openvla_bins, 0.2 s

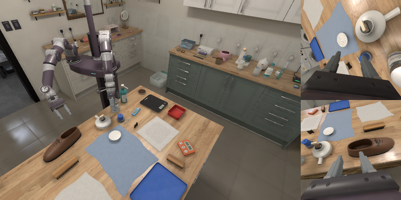R -595 113 1091, 57 82 6, -63 48 -61, 50. L -279 60 1165, 10 99 12, -15 -11 98, 62. Base. Camera 960, 3 -76 -65

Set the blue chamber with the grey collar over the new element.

128 128 128 128 128 128 136 133 131 134 155 84 124 168 128 128 128
